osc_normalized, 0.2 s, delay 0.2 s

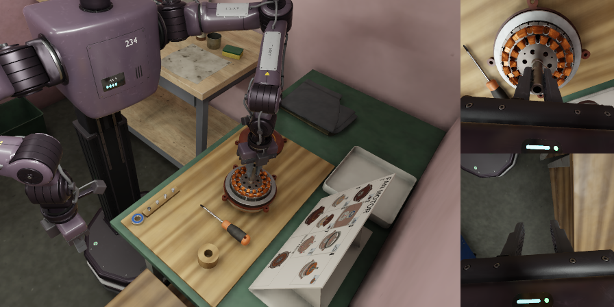R 360 -308 174, 0 0 -100, 100 0 0, 39. L 473 208 132, 0 0 -100, 42 91 0, 17. Base. Camera 865 -371 924, -45 53 -72, 70 71 8

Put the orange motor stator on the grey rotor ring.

[0.000, 0.000, 0.000, 0.000, 0.000, 0.000, 0.29, 0.001, 0.002, 0.003, 0.003, 0.004, 0.000, 1.00, 0.000, 0.000, 0.000]
